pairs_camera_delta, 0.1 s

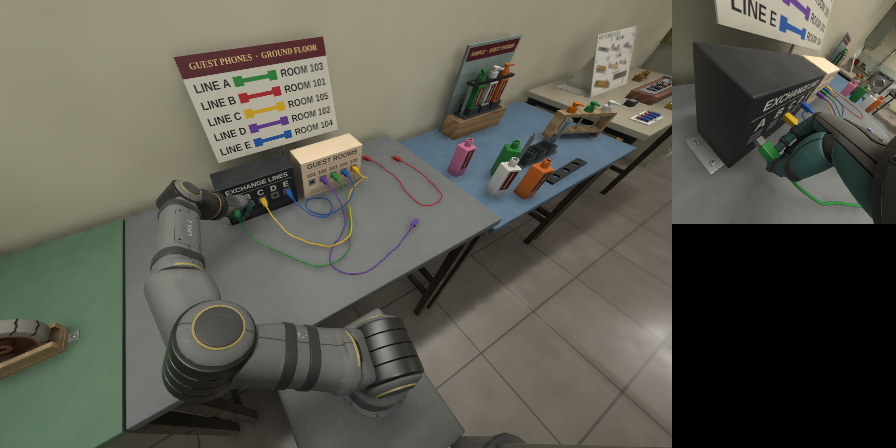R -273 -22 695, -20 46 86, 73 -51 45, 8, tips 14 26 105, 17 51 105, 3 43 107. Base. Camera 579, 0 -66 -75

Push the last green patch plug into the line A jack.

position x=+2 y=+0 z=+4 grip=-8 thumb thumb_x=+0 thumb_y=+15 thumb_z=-4 index index_x=+0 index_y=-8 index_z=-3 middle middle_x=+1 middle_y=-7 middle_z=-3 | base forward=+0 left=+0 turn_left=+0.0
